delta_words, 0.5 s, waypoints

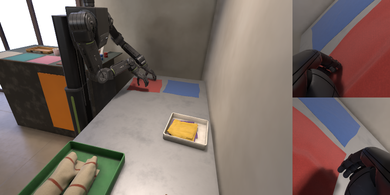R -15 533 1200, 4 100 -1, 98 -4 -19, 48, tips 12 9 104, 18 70 106, 3 69 106, -10 70 102, -23 72 92. L 48 572 1411, 2 100 -1, -97 2 25, 81, tips 13 10 103, 18 -88 104, 3 -89 105, -11 -89 103, -23 -87 86. Base. Camera 1383, 1 48 88, 100 -3 0

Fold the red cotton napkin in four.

R down 10 away 2 ccw 1 open 1t500500500i500500500m500500500r500500500l500500500 L left 1 up 12 tipaway 0t500500500i500500500m500500500r500500500l500500501 B500500500
